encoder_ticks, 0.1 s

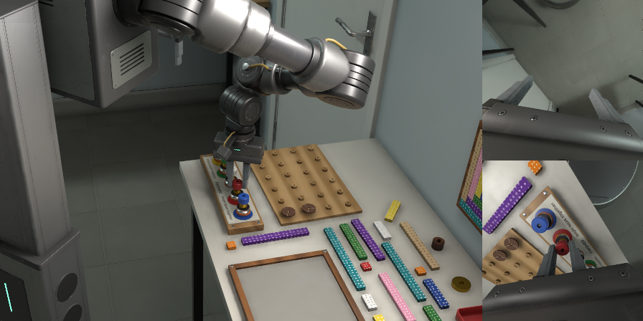R joints 52 41 -96 115 -72 -38 142, 324 -251 77, 0 0 -100, -29 96 0, 24. L joints 38 -6 -6 65 -3 -104 11, 633 173 170, 0 0 -100, 0 100 0, 110. Torso joints 887. Camera -801 -832 1010, 73 37 -57, 48 -88 3
2638,2511,961,3353,1227,1610,3665,24,2485,1984,1980,2784,2014,870,2174,110,887

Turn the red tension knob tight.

2636,2514,963,3352,1229,1610,3674,0,2485,1984,1979,2785,2015,870,2175,110,887
